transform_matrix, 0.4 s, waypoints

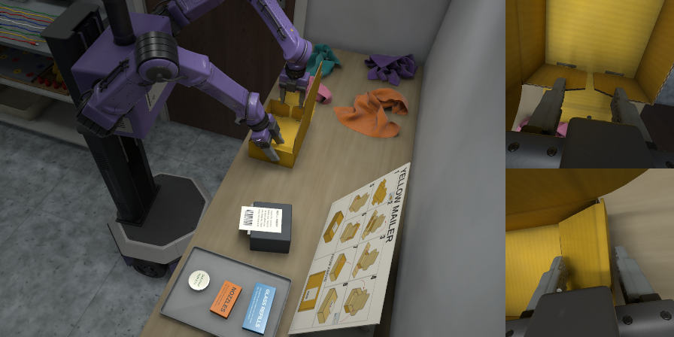R 537 -61 851, 45 9 -89, -6 -99 -13, 60. L 552 150 883, 0 0 -100, -99 13 0, 58. Base. Camera 634 -915 1766, -13 63 -76, 98 22 1
right matrix: 0.890 -0.062 0.452 0.537 -0.116 -0.989 0.092 -0.061 0.441 -0.134 -0.887 0.851; gripper: 0.060
left matrix: -0.130 -0.991 0.005 0.552 -0.991 0.130 0.001 0.150 -0.001 -0.004 -1.000 0.883; gripper: 0.058
base: 0.000 0.000 0.000

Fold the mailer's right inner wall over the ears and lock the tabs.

right matrix: 0.833 -0.105 0.543 0.541 -0.105 -0.994 -0.032 -0.071 0.543 -0.031 -0.839 0.837
left matrix: -0.129 -0.992 0.002 0.552 -0.992 0.129 0.003 0.151 -0.004 -0.001 -1.000 0.880
